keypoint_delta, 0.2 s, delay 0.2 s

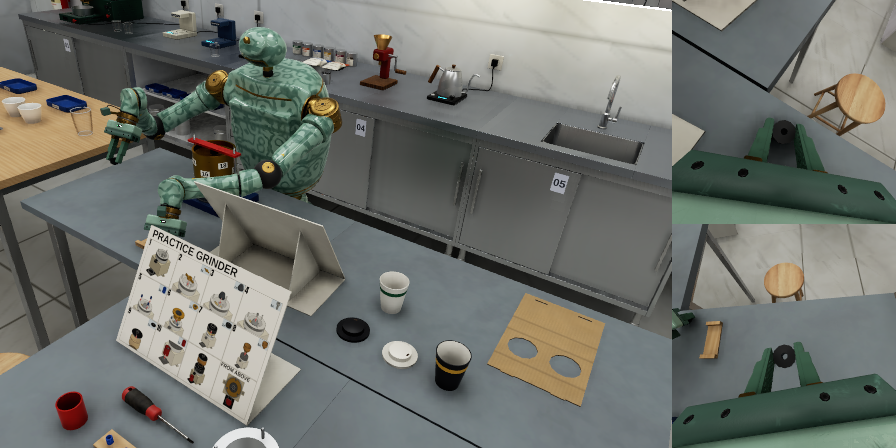R -701 754 1591, -24 80 -55, -92 -1 39, 28. L -480 919 1267, -14 79 -60, -97 -1 22, 29. Base. Camera 939, 3 52 85, 100 -5 0

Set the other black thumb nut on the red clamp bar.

R500500500492499504509499496 L498452510519501498463500508 B500500500
